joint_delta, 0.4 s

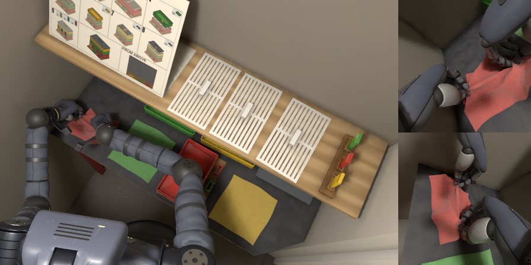R joints 60 -7 -87 67 34 -56 45, 521 202 774, 0 -1 -100, 79 62 -1, 0, tips 18 45 122, 21 60 125, 4 47 125, -12 48 122, -28 50 109. L joints 16 17 9 92 32 -79 -28, 560 322 775, -1 0 -100, -93 36 1, 0, tips 17 -51 123, 20 -65 125, 4 -52 125, -13 -54 122, -27 -56 110. Torso joints 674. Base. Camera 86 -214 2115, 35 3 -94, 15 -99 3

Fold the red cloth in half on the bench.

R543512515564535441514500t500511495i500492497m501494497r500500500l500500500 L523518506553511427532500t501484492i500510497m500505498r500500500l500499500 B500500500
